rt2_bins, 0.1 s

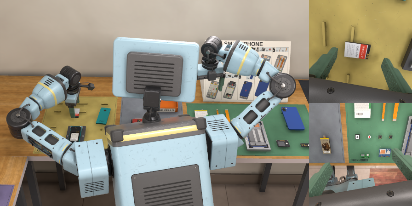R 329 -281 243, 0 0 -100, 0 -100 0, 110. L 566 265 51, 16 -3 -99, -93 32 -16, 81. Base. Camera -1095 317 1370, 76 -20 -62, -24 -97 2

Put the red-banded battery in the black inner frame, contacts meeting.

0 128 128 128 128 128 128 0 130 128 125 128 128 131 67 128 128 128
